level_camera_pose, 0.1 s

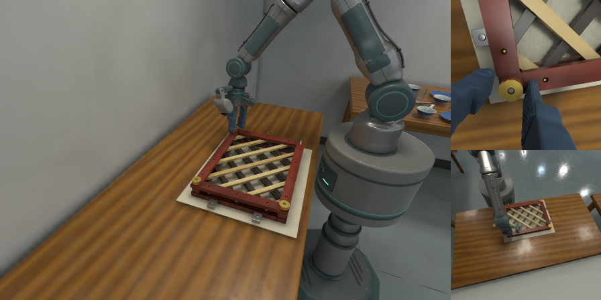R 37 501 905, -6 100 -7, -72 -10 -69, 41. Base. Camera 576, 1 56 83, 100 -2 0
R509625476494600493428490431041 B500500500

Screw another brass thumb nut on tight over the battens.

R511625475497599490469489406041
